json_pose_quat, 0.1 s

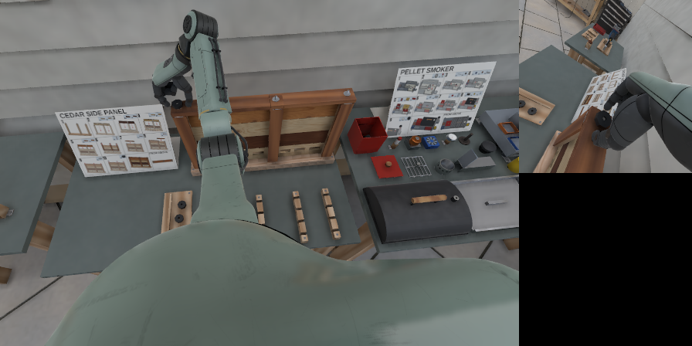R 762 -25 1093, 0 0 -100, 40 92 0, 31, tips 20 21 149, 20 91 150, 8 52 90, -13 48 80. Base. Head -24 60. Camera 91 -27 1688, 46 -20 -87, -40 -92 0
{"arm": {"position": [0.762, -0.025, 1.093], "rotation": [0.001, 0.204, 0.979, 0.000], "gripper": 0.031, "thumb": [0.020, 0.021, 0.149], "index": [0.020, 0.091, 0.150], "middle": [0.008, 0.052, 0.090], "ring": [-0.013, 0.048, 0.080]}, "base": [0.000, 0.000, 0.000], "head": [-0.414, 1.045]}

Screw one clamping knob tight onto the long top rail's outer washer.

{"arm": {"rotation": [0.000, 0.213, 0.977, 0.000], "gripper": 0.026, "thumb": [0.020, 0.025, 0.149], "index": [0.020, 0.085, 0.150]}}
